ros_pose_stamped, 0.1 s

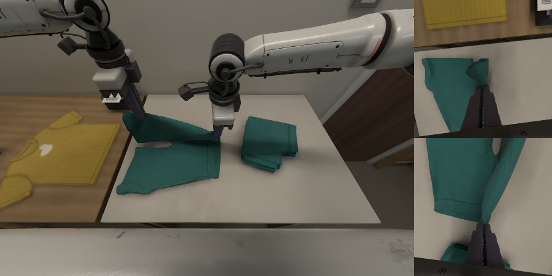R 445 -36 906, 14 0 -99, 99 4 14, 3. L 468 209 962, 0 0 -100, 100 4 1, 3. Base. Head 0 54. Camera 143 0 1291, 58 0 -81, 0 -100 0
right_pose: {position: {x: 0.4447, y: -0.0356, z: 0.9058}, orientation: {x: 0.691, y: 0.719, z: 0.049, w: 0.050}}
right_gripper: {position: 0.0029}
left_pose: {position: {x: 0.4678, y: 0.2091, z: 0.9621}, orientation: {x: 0.692, y: 0.722, z: 0.003, w: 0.000}}
left_gripper: {position: 0.0034}
base: {forward: 0.0000, left: 0.0000, turn_left: 0.000}
head: {pan: 0.001, tilt: 0.950}

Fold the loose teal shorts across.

right_pose: {position: {x: 0.4422, y: -0.0366, z: 0.9003}, orientation: {x: 0.691, y: 0.719, z: 0.048, w: 0.053}}
right_gripper: {position: 0.0000}
left_pose: {position: {x: 0.4663, y: 0.2100, z: 0.9501}, orientation: {x: 0.697, y: 0.717, z: 0.003, w: 0.000}}
left_gripper: {position: 0.0000}
head: {pan: 0.002, tilt: 0.949}
